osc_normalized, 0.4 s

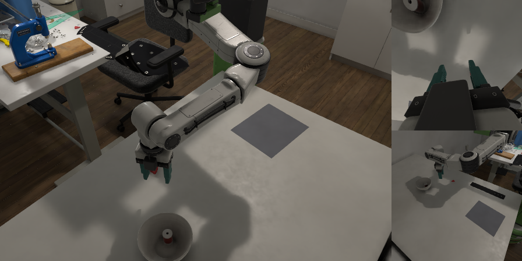R 719 274 909, 0 1 -100, 47 -88 0, 57. Camera 1110 760 1690, -55 -47 -70, -65 76 0

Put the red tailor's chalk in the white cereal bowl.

[-0.291, -0.413, -0.178, 0.011, -0.007, 0.014, -0.20]
